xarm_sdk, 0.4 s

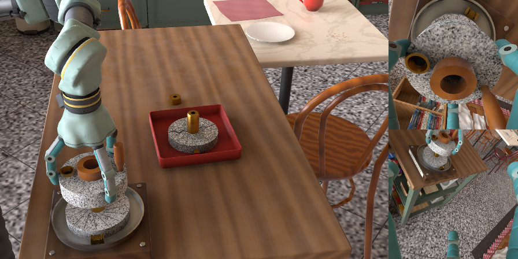R 382 -359 1126, 49 78 -39, 85 -52 1, 142, tips 0 -82 147, 71 41 147, -71 41 147. L 511 -38 996, 0 0 -100, 28 96 0, 112, tips 0 65 147, 56 -32 147, -55 -32 147. Base. Camera 789 -715 1589, -11 81 -57, 99 14 0
right.set_servo_cartesian([382.4, -359.4, 1126.0, 178.6, -66.9, 59.7])
right.set_gripper_position(850)
right.move_thumb(0.0, -81.8, 146.7)
right.move_index(70.7, 40.8, 146.7)
right.move_middle(-70.7, 40.8, 146.7)
left.set_servo_cartesian([510.7, -38.4, 995.8, 179.9, -0.1, 163.8])
left.set_gripper_position(672)
left.move_thumb(0.0, 64.5, 147.2)
left.move_index(55.7, -32.3, 146.8)
left.move_middle(-54.9, -32.1, 147.1)
base.move(0.0, 0.0, 0.0)

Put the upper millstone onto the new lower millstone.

right.set_servo_cartesian([381.8, -359.5, 1126.2, 178.4, -66.8, 59.8])
left.set_servo_cartesian([510.3, -38.9, 986.4, 179.9, -0.1, 163.8])
left.set_gripper_position(584)
left.move_thumb(0.0, 27.2, 143.1)
left.move_index(7.2, -2.7, 135.7)
left.move_middle(-7.1, -6.8, 137.1)
base.move(0.1, 0.1, 0.0)
